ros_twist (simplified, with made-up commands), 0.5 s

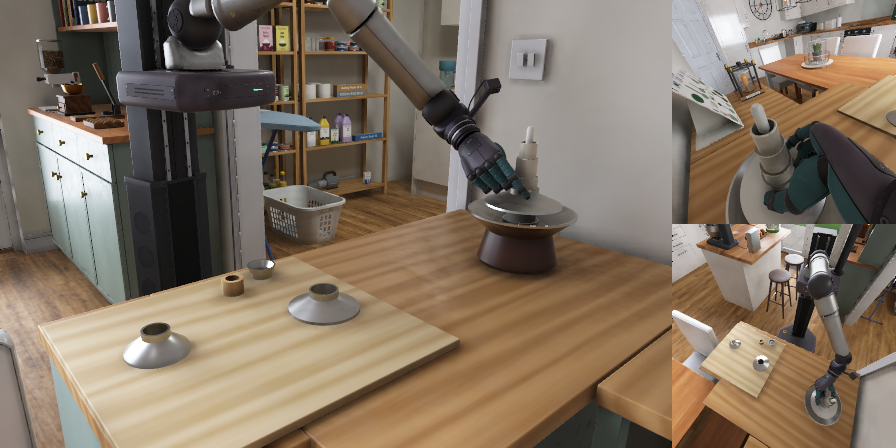R 754 176 148, 66 30 -69, 43 -90 1, 42, tips 15 7 125, 15 86 125, 7 44 71, -10 41 61, -22 39 56. Camera 1086 -808 393, -59 75 -31, 79 62 0

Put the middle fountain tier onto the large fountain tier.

twist: {linear: {x: -0.047, y: -0.030, z: 0.052}, angular: {x: 0.00, y: 0.00, z: -0.02}}
gripper: {position: 0.041}
thumb: {thumb_x: 0.000, thumb_y: 0.000, thumb_z: 0.000}
index: {index_x: 0.000, index_y: 0.000, index_z: 0.000}
middle: {middle_x: 0.000, middle_y: -0.001, middle_z: 0.003}
ring: {ring_x: 0.000, ring_y: -0.001, ring_z: 0.002}
little: {little_x: 0.002, little_y: -0.001, little_z: 0.004}
